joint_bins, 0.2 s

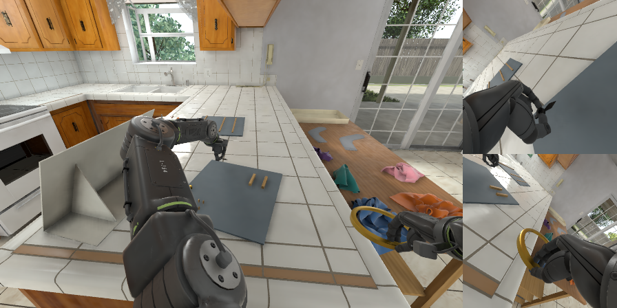R joints 91 -5 -85 75 74 -52 22, 498 242 110, 6 12 -99, 45 88 14, 5, tips 13 32 105, 20 49 105, 6 49 106, -8 34 49, -17 32 45. L joints 49 110 -77 63 113 -37 3, 253 810 47, 0 0 -100, -63 -78 0, 5, tips 15 -26 90, 16 -50 92, 5 -37 56, -8 -34 50, -17 -32 45. Torso joints 700. Base. Head 73 29. Camera 80 91 477, 26 84 -48, 95 -30 0

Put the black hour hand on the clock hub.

132 139 130 148 125 123 140 0 128 128 128 128 128 128 128 128 128 128 128 128 128 128 128 126 140 134 150 123 128 133 0 128 128 128 128 128 128 128 128 128 128 128 128 128 128 128 128 128 128 128 128 128
